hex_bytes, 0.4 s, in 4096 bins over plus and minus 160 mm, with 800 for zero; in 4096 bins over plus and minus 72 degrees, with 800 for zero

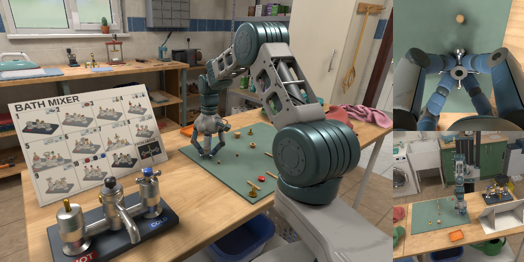R 49 449 805, 0 100 0, -99 0 14, 19, tips 0 -18 156, 20 0 157, 0 19 157, -18 0 157. Base. Camera 478, 1 41 91, 100 -2 0

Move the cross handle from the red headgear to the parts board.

8017FC7B68008007E2D1280073683391080085780090E8556E1800853800800800
